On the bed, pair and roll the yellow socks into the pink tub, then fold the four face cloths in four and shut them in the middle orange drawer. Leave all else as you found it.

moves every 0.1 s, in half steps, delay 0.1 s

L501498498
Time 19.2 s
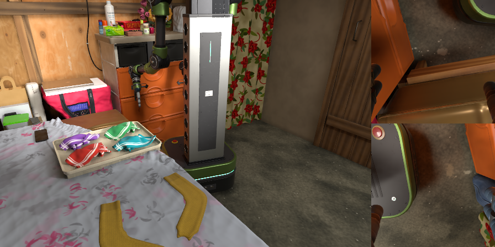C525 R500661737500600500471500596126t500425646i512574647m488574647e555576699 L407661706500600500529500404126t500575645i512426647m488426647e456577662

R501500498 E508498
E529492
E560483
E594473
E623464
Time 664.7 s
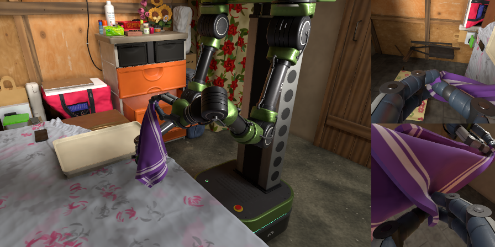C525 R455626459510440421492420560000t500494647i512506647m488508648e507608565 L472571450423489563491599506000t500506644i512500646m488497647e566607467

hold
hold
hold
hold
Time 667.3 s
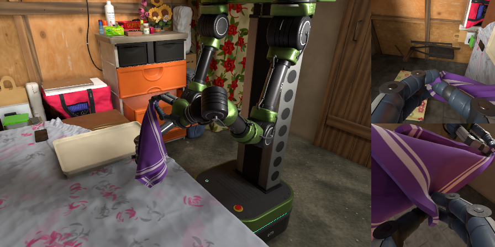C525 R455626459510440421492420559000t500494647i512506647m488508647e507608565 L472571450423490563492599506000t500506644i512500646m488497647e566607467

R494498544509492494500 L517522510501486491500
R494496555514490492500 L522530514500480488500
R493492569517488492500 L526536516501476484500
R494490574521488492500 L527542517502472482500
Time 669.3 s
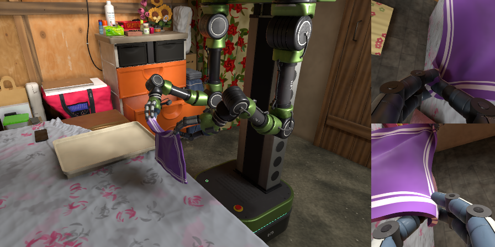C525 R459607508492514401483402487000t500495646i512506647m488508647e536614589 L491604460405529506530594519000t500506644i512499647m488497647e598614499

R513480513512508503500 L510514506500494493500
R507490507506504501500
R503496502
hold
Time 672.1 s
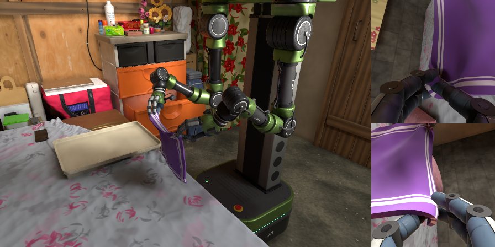C525 R461605509488519403483403483000t500495646i512506647m488508648e537614589 L492606460405532503532593520000t500506644i512498647m488497647e599614500

hold
hold
hold
hold
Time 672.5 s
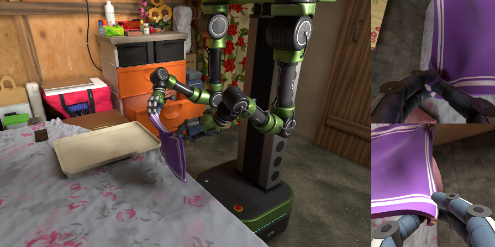C525 R461605509488519403483403483000t500495646i512506647m488508648e537614589 L492606460405532503532593520000t500506644i512498647m488497647e599614500

hold
hold
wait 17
R502506501501500498500 L502506501
R501516503504500498500 L500516500503500499500
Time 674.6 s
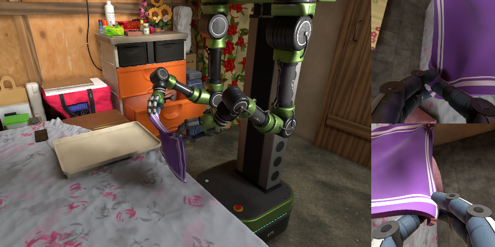C525 R461605509488519403483403483000t500495646i512506647m488508648e537614589 L492606460405532503532593520000t500506644i512498647m488497647e599614500

R499530502506500494500 L500530500505498496500
R498540499509500494500 L498538499504498493500
R497548498511500490500 L497546498505498491500
R495552497512500488500 L493550496505500491500
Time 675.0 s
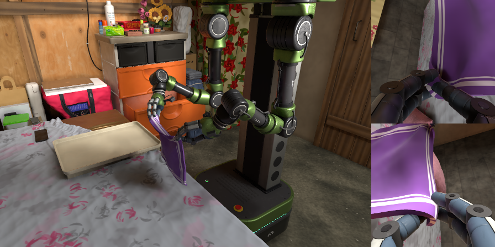C525 R461610509489523403480404480000t500495646i512506647m488508648e537614589 L492610460406534503534591522000t500506644i512498647m488497647e600614501

R489552495513500487500 L490552494506500490500
R483550490516500486500 L483550490507500488500
R474542484515500488500 L474542484507500488500
R466534479513500489500 L466534479507500488500
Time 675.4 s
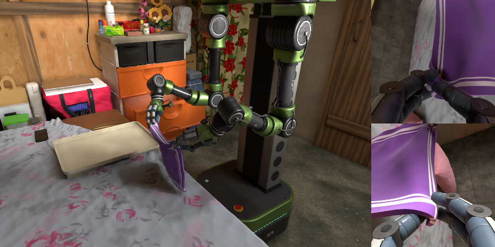C525 R459619508491531405474408472000t500495646i512506647m488508648e533614588 L490619459408539505539588526000t500506644i512498647m488497647e597614499

R459528475511500490500 L459526475506500490500
R455524475511500490500 L456522473505500491500
R454520472511500490500 L454520472505500491500
R454520472510500492500 L454520472505500491500
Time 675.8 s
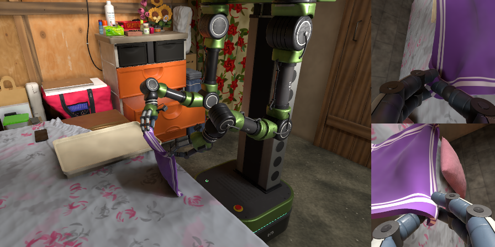C525 R452624504493537407469411467000t500495646i512506647m488508648e524614583 L483624455410544506544585529000t500506644i512498647m488497647e589614493

R454522472508500491500 L455522470504500490500
R456524473507502493500 L457524471502498492500
R456526473507502493500 L457526471504498493500
R457526474509502494500 L456526473504500493500
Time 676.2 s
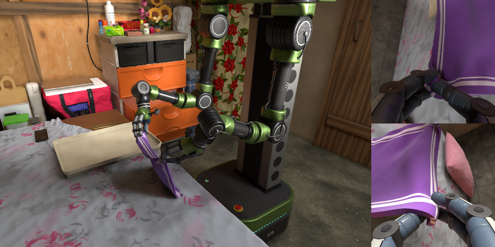C525 R445628499495542409464414463000t500495646i512506647m488508648e515613579 L476628450413548507548582531000t500506644i512498647m488497647e582614487

R457526474509500494500 L456526473504500493500
R456526473509500494500 L456526473504500493500
R456526473507500493500 L457526474504500493500
R456526473506500494500 L457526474504500493500
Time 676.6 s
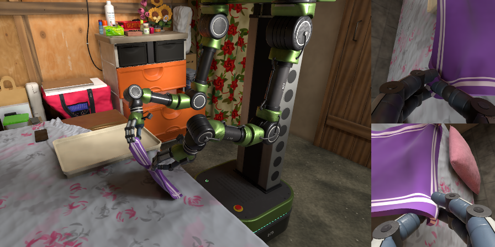C525 R437632494496546411461418459000t500495646i512506647m488508648e507610574 L468633445415551509551579533000t500506644i512498647m488497647e574612482

R456524476506500494500 L457526474504500493500
R456524476506500494500 L456524473504500493500
R456524473506500494500 L457524471
R456526473505500496500 L457524471503500495500
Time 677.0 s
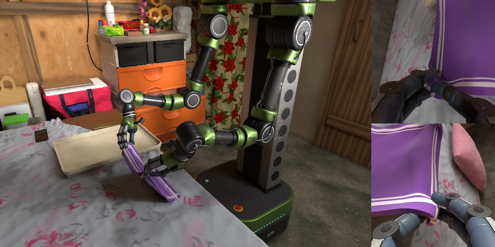C525 R430637490498549413458420456000t500495646i512506647m488508648e499607570 L461637441417554510554577535000t500505644i512498647m488497647e567610477

R456526473507500497500 L457526474
R456524473507502497500 L456524473501498494500
R457524474505502496500 L456524473
R457524474505502496500 L456522473500498496500
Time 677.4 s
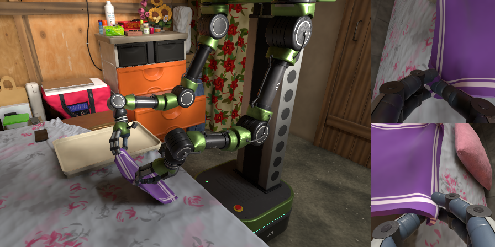C525 R423641485499551414456423454000t500495646i512506647m488508648e491602565 L454642436418556511556575536000t500505644i512498647m488497647e559607472

R459522475505500496500 L459522475502500497500
R461520476 L461520476502500497500
R468516480504500498500 L469518478502500497500
R474512484 L475514483
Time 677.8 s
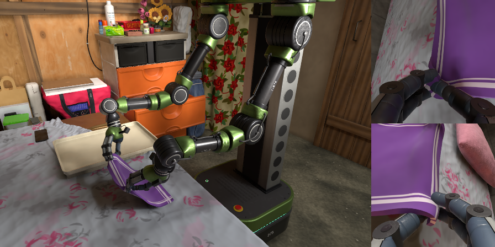C525 R416645481501553415455425452000t500495646i512506647m488508648e483597561 L447646432419558512557573537000t500505644i512498647m488497647e552602468

R484506492 L485508491501500498500
L493502496
hold
R502500501501500498500
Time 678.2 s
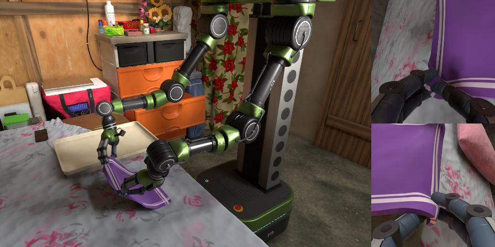C525 R413647479501554416454425452000t500495646i512506647m488508648e480594559 L444647430420558512558572538000t500505644i512498647m488497647e550601466

hold
hold
hold
hold
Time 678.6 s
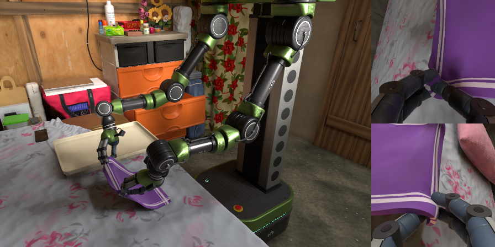C525 R413647479501554416454426451000t500495646i512506647m488508648e480594559 L444647430420558512558572538000t500505644i512498647m488497647e550601466

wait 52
R502500501501496506500 L503500502
R503502502503490511500 L505502503
R506504501505484519500 L507506504
R508506502506478525500 L509508505
R510508504507474530500 L510510506
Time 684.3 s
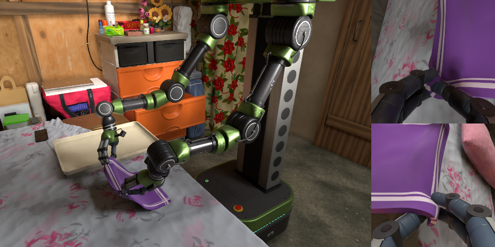C525 R414648480503556417464423447000t500495646i512506647m488508648e481595559 L445648431420558512558572538000t500505644i512498647m488497647e551601466

R511510505507470535500 L510510506
R511510505509468536500 L512510507
R511512505508468537500 L511512509
R512512507510468537500 L513512510
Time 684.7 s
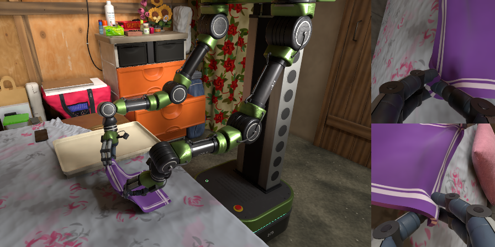C525 R416650480506560420489421440000t500495646i512506647m488508648e484597559 L446650432420558512558572538000t500505644i512498647m488497647e552602468

R512510507508468537500 L513512510498500499500
R512510507509468536500 L514510508
R513510506507468535500 L512510507
R512510507507466535500 L512510507
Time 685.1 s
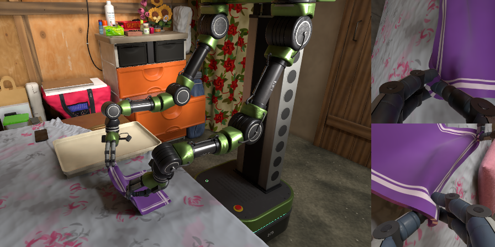C525 R417652481507565424516424437000t500496646i512506647m488508647e489600560 L448652433420559512558572537000t500505644i512498647m488497647e554604469

R514510508507464535500 L513512510501500498500
R513508510505464534500 L514510511
R513508510506464532500 L514510511
R513508510506464532500 L514510508
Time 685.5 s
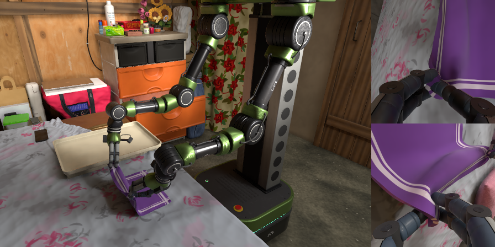C525 R419654483510569428542431440000t500496646i512505647m488507647e493602561 L450654435420559512559572537000t500505644i512498647m488497647e556605470

R513510510506464532500 L514510508
R514510511506462532500 L515510509501500498500
R516510512506462532500 L517510510
R518510513506462532500 L518510513
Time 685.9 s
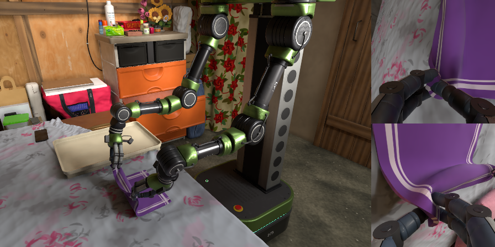C525 R421656484512573432565443450000t500496645i512505647m488507647e497605563 L452656436421560512559571538000t500505644i512498647m488497647e558606471

R518510513504462531500 L518510513
R517510515503462530500 L520510513
R518510516503460530500 L522510514501500498500
R522510518504460528500 L524510515
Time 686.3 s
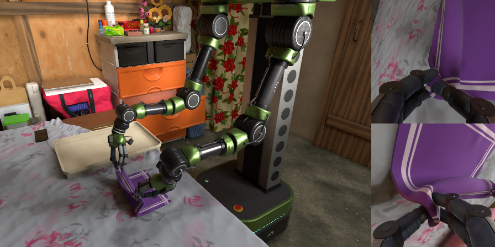C525 R424658486514576437583456465000t500496645i512505647m488507647e502607566 L455658439421560513560571538000t500505644i512498647m488497647e560607473

R523510519504460528500 L526510516
R525512520502458527500t500528482 L527514517
R525512520502458527500 L530514516501500498500
R528514524502458527500 L531514519
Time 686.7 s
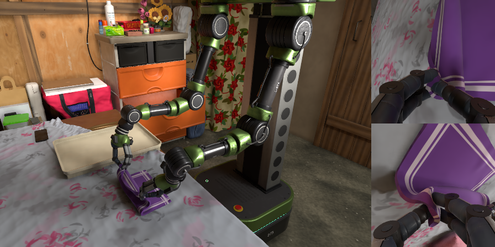C525 R428660489516579441594470485000t500497645i512505647m488507647e506609569 L459660442421560513560570538000t500505644i512498647m488497647e564609476

R529516525503460525500 L532518520
R533520527503462523500 L536520522499500497500
R533522530503464523500 L539524524
R537524532502464520500 L542524523499500497500
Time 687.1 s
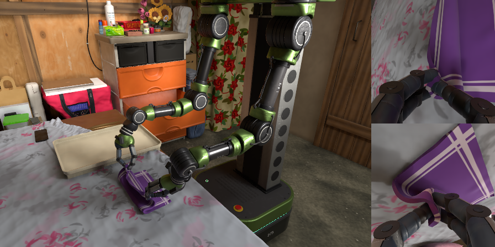C525 R433663493517582446598483505000t500497645i512505647m488507647e512611573 L464664445422561514561569539000t500505644i512498647m488497647e568611479

R537526532500466519500 L541526525
R538526530501472514500 L541526525501498498500
R537526532500478512500 L541526525502498497500
R537524532502484508500 L540524522i500523486
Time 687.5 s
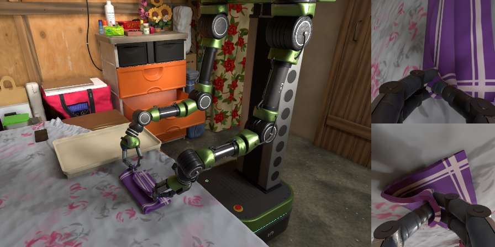C525 R439668497518584449597492522000t500497645i512505647m488507647e518613578 L470668450423562514562568539000t500505644i512498647m488497647e574612483

R536522529501488506500 L539522521
R529518525 L533518518499500497500
R522514521501494503500 L527512514
L517508506
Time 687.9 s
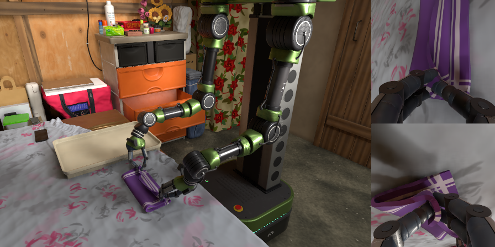C525 R444671501519585450596494527000t500497645i512505647m488507647e522614581 L475671454423563514562567540000t500505644i512498647m488497647e578613486

R506504509 L511504502
hold
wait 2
R499496502 L500496496
R496494500 L497492493
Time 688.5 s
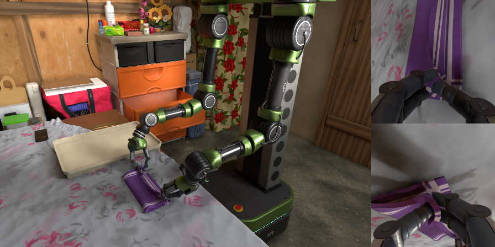C525 R445672502519585451596495528000t500497645i512505647m488507647e523614582 L476672454424563514563567540000t500505644i512498647m488497647e579613486

R492490498 L492488490
R489488495 L488486488
R484486492 L484486483
R481488488 L483488482
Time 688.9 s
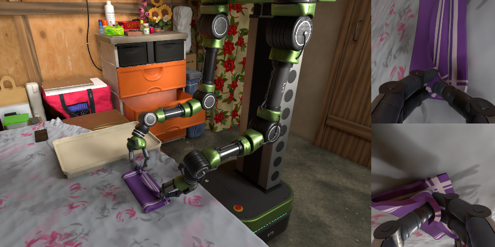C525 R444670501519585451596495528000t500497645i512505647m488507647e522614581 L474670453424563514563567540000t500505644i512498647m488497647e577613485

R477490488500498500500 L479492480
R477496488 L480494483
R482502491 L483502485
R489510495 L492510490
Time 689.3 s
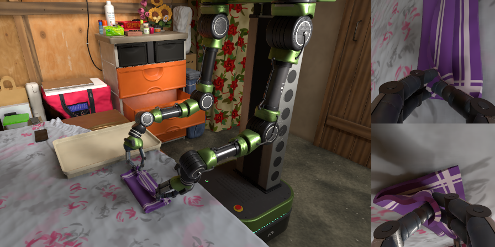C525 R440670498519585451596495529000t500497645i512505647m488507647e518613578 L471670451424563515563567540000t500505644i512498647m488497647e574612483

R496514502 L499512494
R498512503 L504512498
R500508504
hold
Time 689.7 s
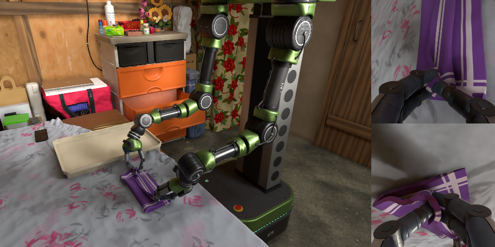C525 R440672498520585451596495529000t500497645i512505647m488507647e518613578 L470672451423563514563567540000t500505644i512497647m488497647e573612482

hold
hold
R499496502 L500494496
R498492499 L497486493
R497488498 L492476490
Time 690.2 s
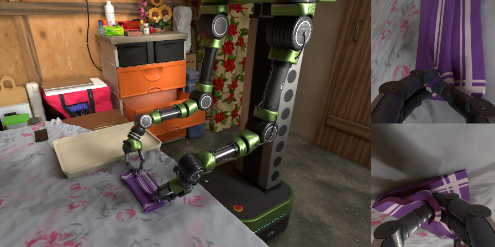C525 R440672498519585451596495529000t500497645i512505647m488507647e517613578 L470671450424563514563567540000t500505644i512497647m488497647e573612482

R494484494 L487470487501500498500
R491480492502502501500 L480464483
R489478491 L477460481
R486478492 L472460481
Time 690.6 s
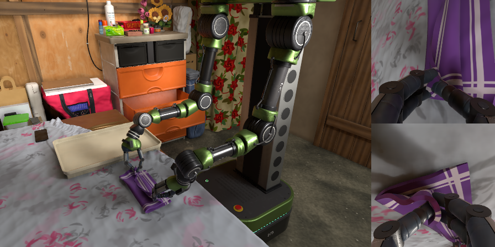C525 R439669497519585451596495528000t500497645i512505647m488507647e517613577 L467666448424563515563566540000t500505644i512497647m488497647e570611480

R485478491501500498500 L470460479
R481480488 L469464478
R480480487 L465468476
R478484486 L464474475
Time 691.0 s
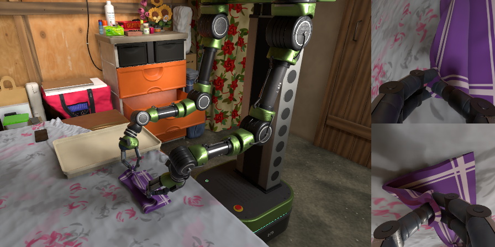C525 R436666495519585451596494528000t500497645i512505647m488507647e514612575 L462661445424563515563566540000t500505644i512497647m488497647e565610477

R478488486 L462480474
R480492487 L470490477
R484496492 L478498482
R494504501 L497510493
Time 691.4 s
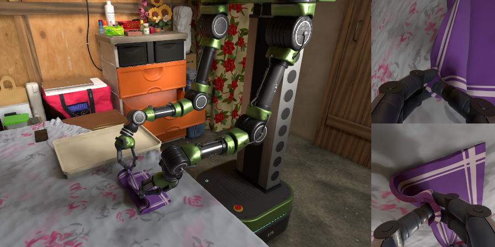C525 R433665492519585451596494528000t500497645i512505647m488507647e510611573 L456659442424563515563566540000t500505644i512497647m488497647e560607474

R505508508 L516520505
R513512513 L528526512
R517514515 L534528516
R518516516 L536530518
